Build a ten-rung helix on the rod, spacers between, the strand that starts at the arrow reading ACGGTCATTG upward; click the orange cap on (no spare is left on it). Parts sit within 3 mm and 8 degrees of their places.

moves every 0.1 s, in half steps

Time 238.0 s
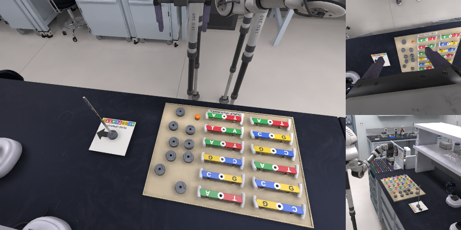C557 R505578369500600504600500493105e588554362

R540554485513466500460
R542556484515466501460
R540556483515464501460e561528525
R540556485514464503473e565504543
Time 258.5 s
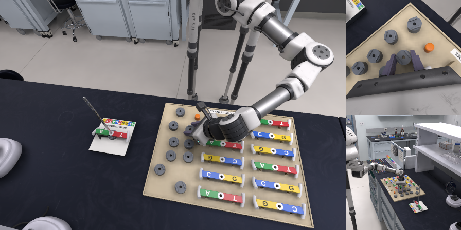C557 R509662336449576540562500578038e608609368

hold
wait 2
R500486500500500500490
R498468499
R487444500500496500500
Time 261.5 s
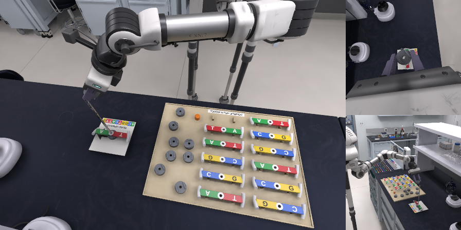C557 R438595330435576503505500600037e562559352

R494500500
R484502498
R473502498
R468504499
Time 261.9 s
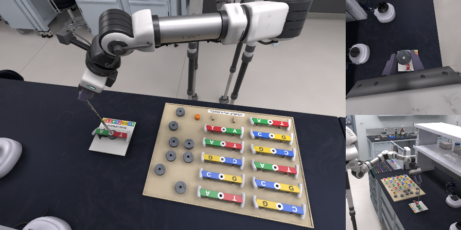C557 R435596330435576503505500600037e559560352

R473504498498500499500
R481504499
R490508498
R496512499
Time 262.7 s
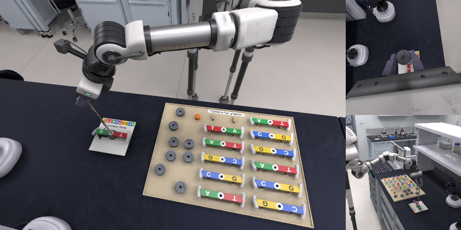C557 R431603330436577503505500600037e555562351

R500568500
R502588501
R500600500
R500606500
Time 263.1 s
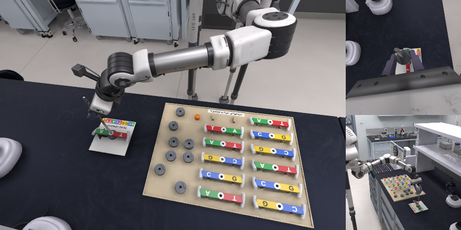C557 R431619330436577503505500600037e556570349

R500608500
R502608501
R500600500
R500590500
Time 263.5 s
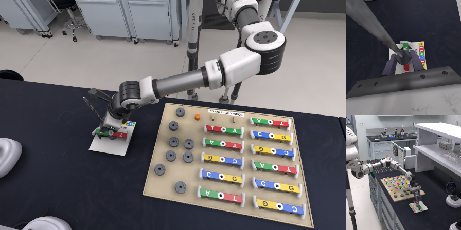C557 R431645330436577503505500600037e554581347

R500574500
R502558501
R503538499
R500522500
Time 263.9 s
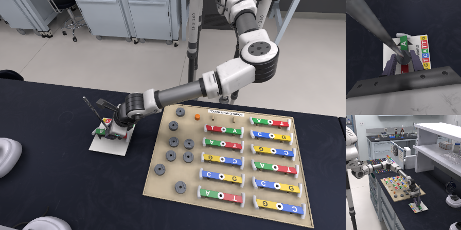C557 R431655330435576503505501600037e554587347

R500510500
hold
hold
R500504500
R502502501501500498512
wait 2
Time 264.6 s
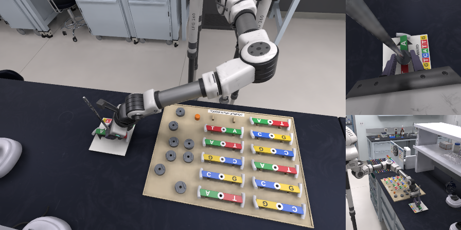C557 R431656330436577503505501600037e553588347

hold
hold
hold
R500496500
R506488500
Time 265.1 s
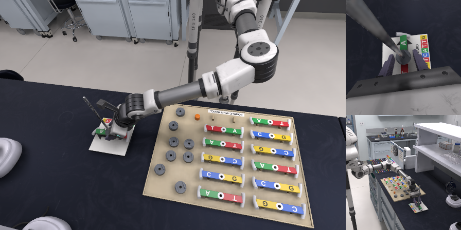C557 R431656330436577503505500600049e553588347

R518478498
R536460494
R555450491500502500500
R575462477
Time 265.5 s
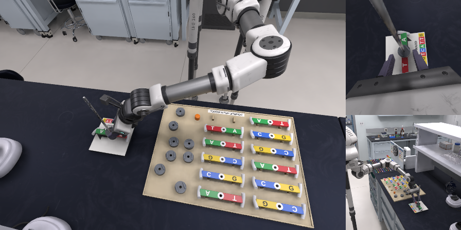C557 R438648329436577503505501600049e561583347

R591484463501504498485
R599498458501504496500
R599502458501504498500
R599504458501504498500
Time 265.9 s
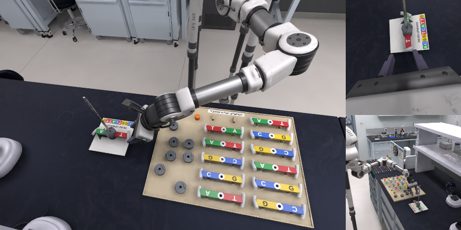C557 R459646321437578505508500600049e578586350

R600504456499504497500
R598504455500504496500
R598504455501504496500
R598506455501504498500
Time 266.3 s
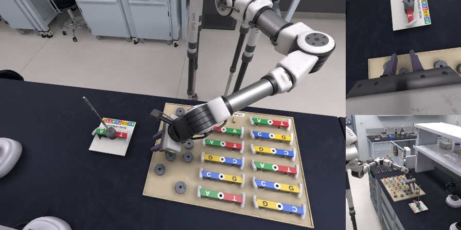C557 R478647313439579506510500599034e592589356

R600504456499504497500
R600504456500504496500
R598504455500504496500
R598504455499504497500
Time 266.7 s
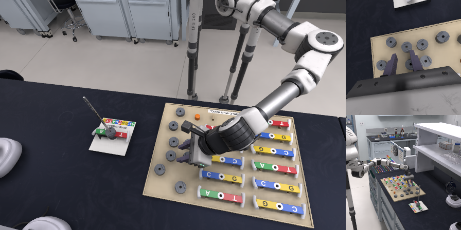C557 R502648303441580508514500599034e601592361

R600504456499504497500e524504515
R600506456501504496500e519498513
R597506457
R587504462499502497500
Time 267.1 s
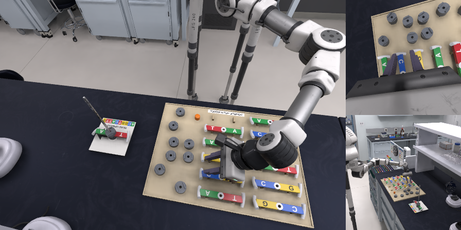C557 R524649294442581510516499599034e605593364

R574502468499504497500
R551502477
R534502483
R519502490
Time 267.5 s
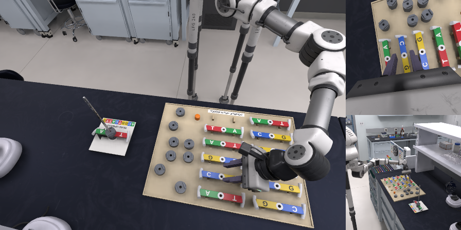C557 R536649289443581511518500598034e606594364

R512500496
R505500498
hold
hold
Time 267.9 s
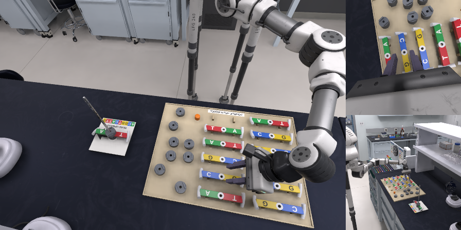C557 R538649288443582511518500598034e606594364

hold
R503508499
R504520500
R504534500
R504540500
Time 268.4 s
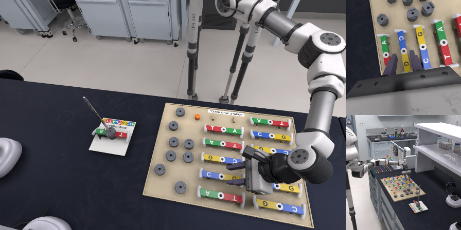C557 R539652288443582511518500598034e606596364

R502540501
R500532500
R501522498
R500512500498500499500
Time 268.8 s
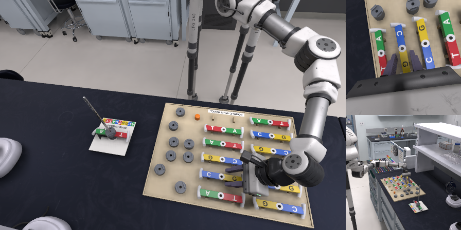C557 R539660288443582511518500598034e605600364

R500506500
hold
hold
R500500500500500500478
hold
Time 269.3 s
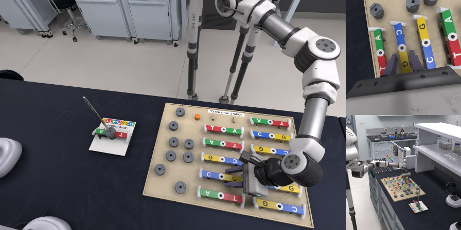C557 R539661288443582510518500598034e605600364

hold
hold
hold
hold
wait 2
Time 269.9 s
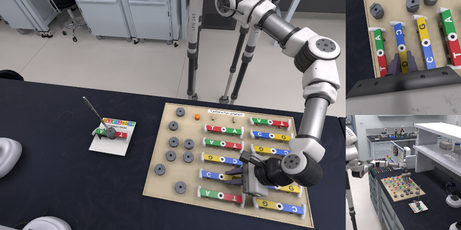C557 R539661288443582510518500598019e605600364

R500486500500500500490
R499468502
R494440504
R485418507500496500500
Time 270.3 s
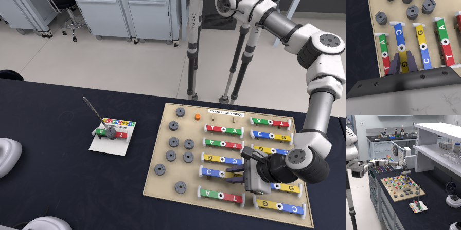C557 R538652288443582510518501598019e606597365

R465408515502492501500
R449410523502490501500
R436414527500488500500
R434416529500486500500e500440504
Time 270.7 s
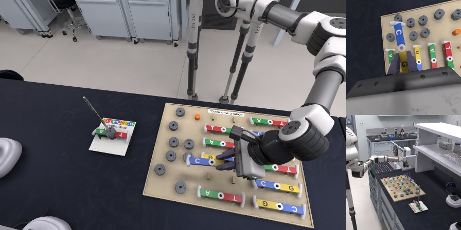C557 R527633293443582505509500600019e608586366

R431418530502484501500
R431418530502484501500
R429418529499486502500
R429420531499486502500
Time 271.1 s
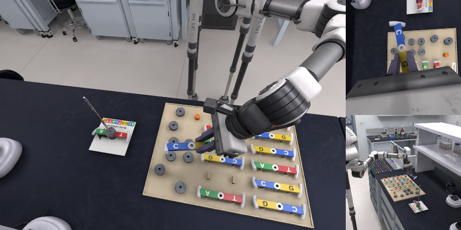C557 R512615299443582498497500600019e606573366

R426426532500484500500
R419434534500484500500
R411446537500484500500
R408456540500484500500e459464489
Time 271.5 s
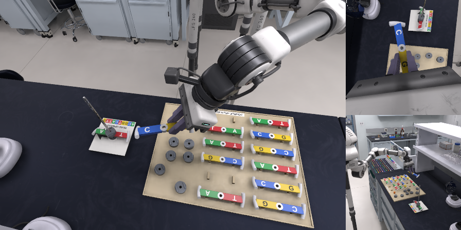C557 R496603305444582492487500599019e599560365

R405466542499484502500e455486479
R402474540499484502500e450494475
R400480539500484500500e440498471
R399486541500484500500e433504469
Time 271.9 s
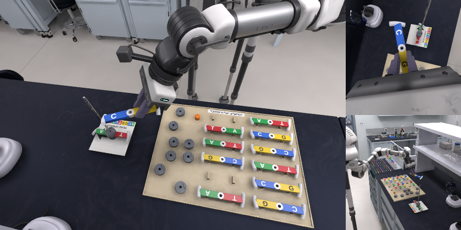C557 R475597313445582485475500597019e587558360

R398494543499484502500e428504471
R399498541499486502500e423510471
R404502539500486500500e419502478
R412504535502486501500e421502483
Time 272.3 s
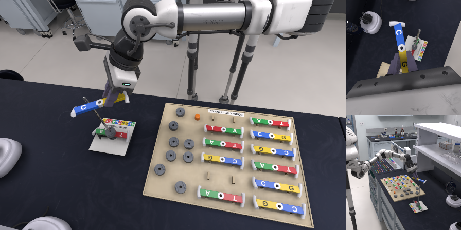C557 R453596322447582479464500593019e571559354

R431502530499490502500e437512485
R452502520499492502500e455510490
R470502512
R482502508500498500500
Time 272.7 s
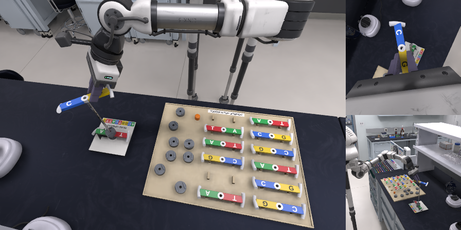C557 R441597326448582476458500591019e560560352

R490500505
R495500502
hold
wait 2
R496500505500498500500
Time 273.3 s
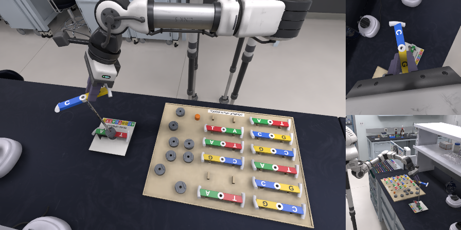C557 R439597327448582476458500591019e558560352

R494500511
R490502515
R487504517
R490504515
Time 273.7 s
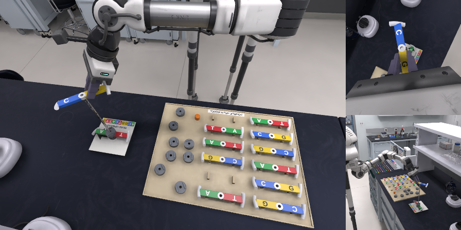C557 R438597330448582475457500590019e557559352

R494504511500498500500
R496506505
R497510501
R500514500
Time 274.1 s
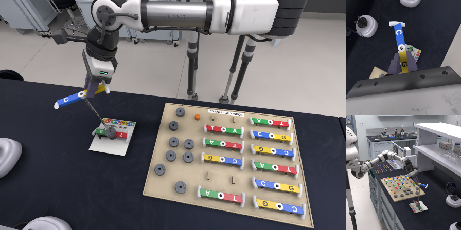C557 R436598331448582475456500590019e556559352

R502518501
R502528501
R500544500
R500564500
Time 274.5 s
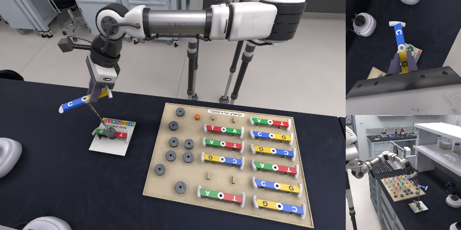C557 R436604331448582475456500590019e556561351

R500580500
R500592500
R500600500
R500602500
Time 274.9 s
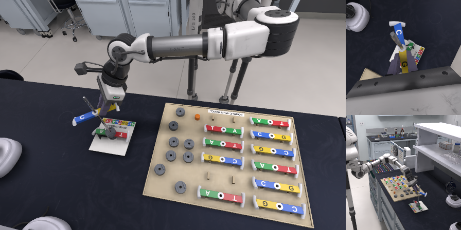C557 R436624331449582475456500590019e556570349

R502600501
R502594501
R500586500
R500570500
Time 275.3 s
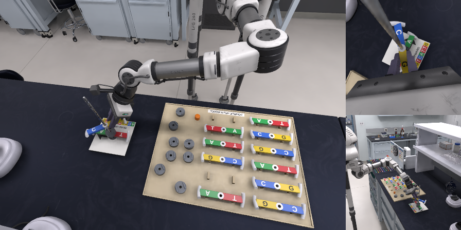C557 R437645332448582475457500590019e555580347

R500552500
R500534500
R502522501
R500510500
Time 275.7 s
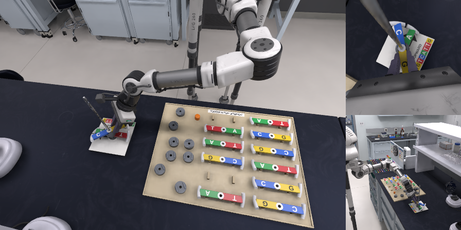C557 R436653332448582475457500590019e554585347

hold
hold
R500502500
R500502500503500499513
R500500500
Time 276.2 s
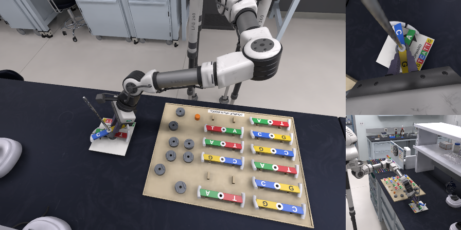C557 R436653332448582475457500590019e554585347

hold
hold
hold
hold
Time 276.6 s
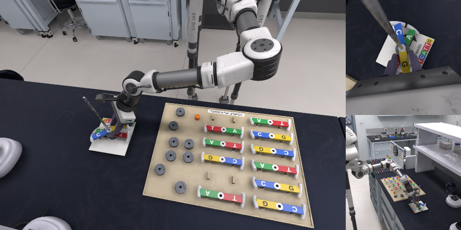C557 R436654332448582475457500590032e554585347

R502498501
R507490505
R516476508
R534456511498498499500
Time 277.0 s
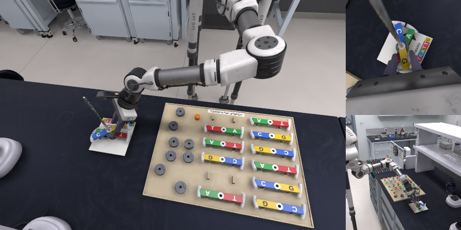C557 R439650333448582475456500590032e556584347

R555444514497494501500
R578448508499482502500
R594460499499470502517e581464517
R599474479499464504500e581468522
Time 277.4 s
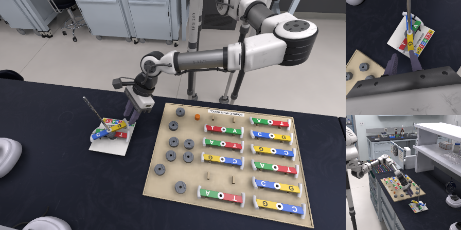C557 R454640334451581468445500584032e571576349

R596484461499464504500e577486522
R586496440497462503500e563496519
R579508427497462503500
R575524424497462501500
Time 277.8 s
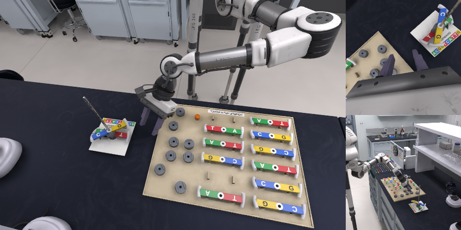C557 R475639321461578452422500563049e585575354

R572538428497464501500
R563544440497468501500
R551540455497474501500
R535530468497480501500
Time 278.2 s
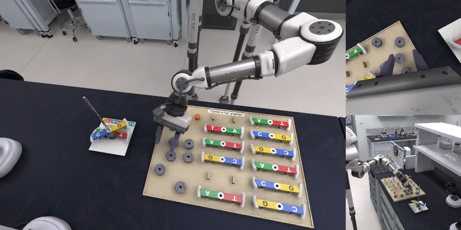C557 R488648310472577443410500544049e590581355

R523522479497486501500
R513514488
R508508495498496499500
R503502497
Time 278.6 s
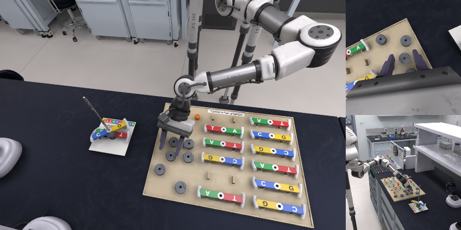C557 R491651307475576441408500539049e592584356

hold
hold
hold
R501514498e496502499
R501532496
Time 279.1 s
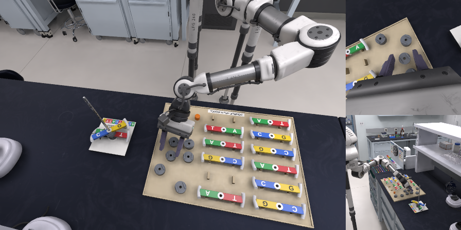C557 R491653307475576441408500539049e591584355

R502544494
R501546496
R503536499
R500520500
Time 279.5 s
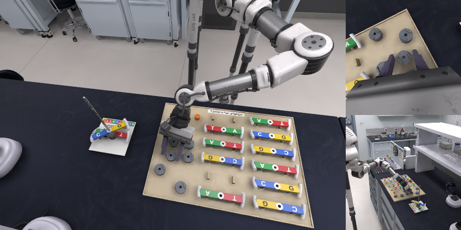C557 R491661306475576441408500539049e591590355

R500510500
hold
hold
R501498498502500501481
